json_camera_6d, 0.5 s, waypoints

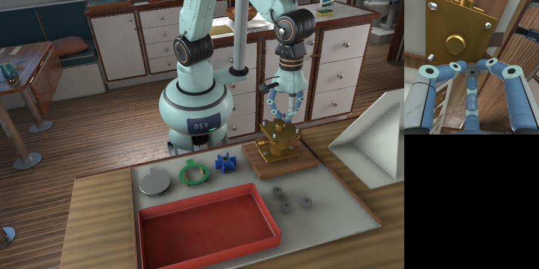R 245 -56 854, 8 82 57, -2 -57 82, 18, tips 0 -17 145, 16 8 146, -15 9 146. Base. Camera 593, -8 -82 -56
{"arm": {"position": [0.245, -0.056, 0.854], "rotation": [-0.996, 0.079, 0.034, -0.017, -0.571, 0.821], "gripper": 0.018, "thumb": [0.000, -0.017, 0.145], "index": [0.016, 0.008, 0.146], "middle": [-0.015, 0.009, 0.146]}, "base": [0.000, 0.000, 0.000]}

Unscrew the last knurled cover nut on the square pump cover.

{"arm": {"position": [0.245, -0.059, 0.851], "rotation": [-0.925, -0.145, 0.351, 0.370, -0.557, 0.744], "gripper": 0.026, "thumb": [0.000, -0.021, 0.145], "index": [0.019, 0.009, 0.146], "middle": [-0.018, 0.011, 0.145]}, "base": [0.000, 0.000, 0.000]}
